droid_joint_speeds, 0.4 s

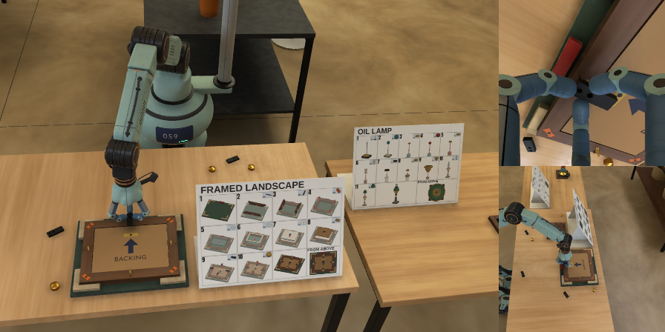R joints 16 42 74 3 57 -17, 569 -163 54, 0 0 -100, 100 0 0, 17, tips 0 -15 131, 16 8 133, -15 7 133. Torso joints 266. Base. Camera 1634 -71 1221, -72 18 -67, 17 98 8

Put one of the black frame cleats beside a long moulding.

[-0.01, 0.02, 0.03, -0.01, -0.06, 0.02, 0.99, 0.000, -0.002, 0.002, 0.000, 0.000, 0.000, 0.000, 0.000, 0.000, 0.000, 0.000, 0.000, 0.000]
